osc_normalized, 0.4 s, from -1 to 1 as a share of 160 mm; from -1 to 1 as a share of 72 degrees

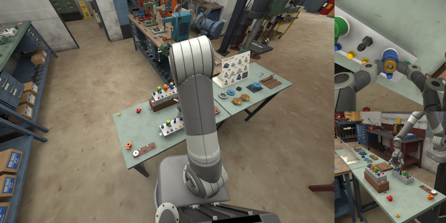R 512 -16 129, 0 0 -100, 79 -62 0, 20, tips 0 -23 175, 30 103 173, 0 20 178, -30 103 173. Base. Camera 13 150 868, 59 -6 -81, -9 -100 0

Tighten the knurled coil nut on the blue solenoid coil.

[-0.003, -0.001, -0.001, 0.002, 0.000, -0.653, 0.94, 0.000, 0.000, 0.000, 0.000, -0.025, 0.011, 0.000, 0.000, 0.000, 0.000, 0.000, 0.000, 0.000, 0.000, 0.000]
